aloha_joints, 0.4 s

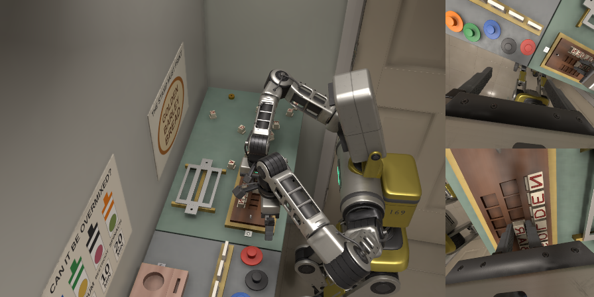R joints 108 25 -98 111 106 -85 0, 365 -49 39, 0 0 -100, 99 -11 0, 26. L joints 155 50 -117 106 -45 104 -124, 325 229 242, 0 0 -100, 7 -100 0, 110. Torso joints 367. Base. Camera 345 1084 1382, 8 -70 -71, -99 -10 -2
[2.707, 0.868, -2.043, 1.854, -0.792, 1.819, -2.164, 1.00, 1.892, 0.443, -1.704, 1.933, 1.846, -1.477, 0.001, 0.23, 0.367, 0.000, 0.000, 0.000]

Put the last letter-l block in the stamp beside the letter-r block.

[2.707, 0.868, -2.044, 1.856, -0.792, 1.818, -2.164, 1.00, 1.945, 0.454, -1.686, 1.921, 1.905, -1.508, 0.005, 0.23, 0.368, 0.000, 0.000, -0.001]
